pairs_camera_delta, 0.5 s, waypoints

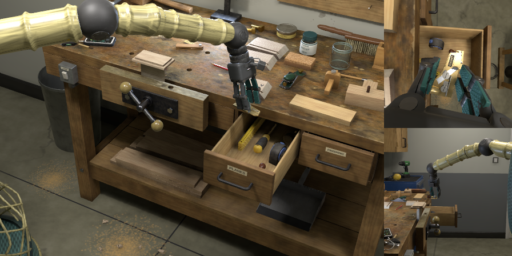R 190 -89 1901, 23 90 38, -68 42 -59, 45. Camera 2025, 1 -80 -59

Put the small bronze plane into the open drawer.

position x=+10 y=+84 z=+29 rotation rx=-0.1 ry=+1.9 rz=+0.8 grip=-10
